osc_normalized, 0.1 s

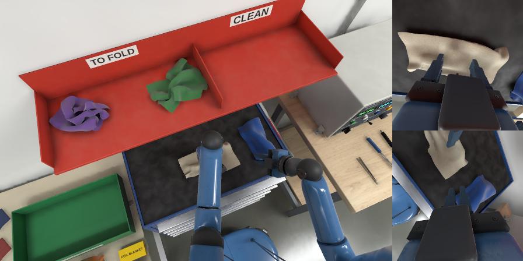R 444 -168 108, 59 29 -75, 80 -34 49, 13. L 548 3 31, 11 0 -99, -3 -100 0, 64. Base. Camera 238 157 991, 42 -14 -90, -37 -93 -2

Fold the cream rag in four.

[0.000, 0.000, 0.000, 0.000, 0.000, 0.000, 0.73, 0.004, 0.004, -0.010, 0.000, 0.000, 0.000, -0.36, 0.000, 0.000, 0.000]
